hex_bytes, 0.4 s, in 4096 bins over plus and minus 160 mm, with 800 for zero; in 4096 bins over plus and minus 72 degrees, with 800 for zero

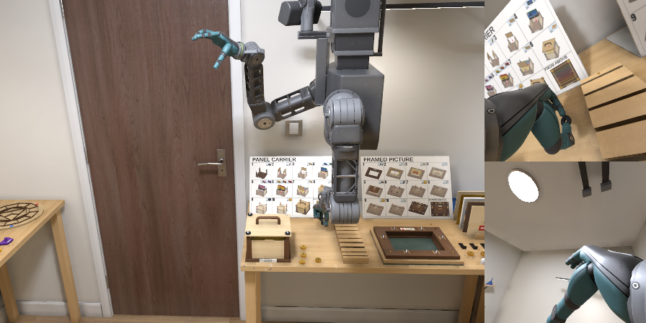R -125 158 1530, -61 34 -71, -48 -88 -1, 96, tips 15 -12 123, 21 106 124, 4 106 125, -13 107 122. L 343 969 1750, -1 100 1, 20 1 -98, 7, tips 18 -31 107, 18 -61 108, 6 -44 65, -10 -42 58. Base. Camera 992, -1 35 94, 100 3 0

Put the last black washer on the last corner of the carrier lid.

80080080080080080000080080080080080080080080080080080080052F8C85987FA818800FFF800800800800800800800800800800800800800800800
